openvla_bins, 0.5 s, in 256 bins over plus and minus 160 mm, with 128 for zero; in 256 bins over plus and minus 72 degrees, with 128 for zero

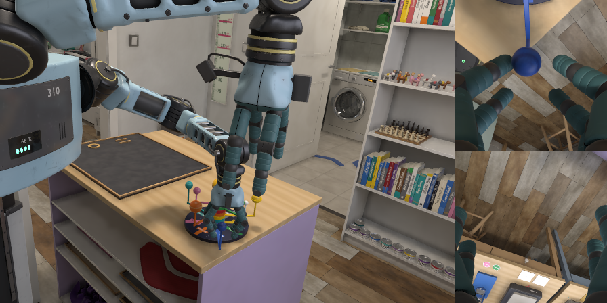R 38 15 491, -9 93 35, 29 -31 90, 112, tips 19 -66 131, 19 66 131, -19 66 131, -19 -66 131. L -10 206 966, -9 93 35, 100 7 7, 33, tips 19 27 131, 19 -23 130, -19 -26 131, -19 26 131. Base. Camera 1400, 9 -93 -35

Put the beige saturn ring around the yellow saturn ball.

128 128 128 128 128 128 255 128 128 128 128 128 128 128 128 128 128 128 128 128 128 128 128 128 128 33 128 128 128 128 125 129 128 128 128 128 128 128 128 128 128
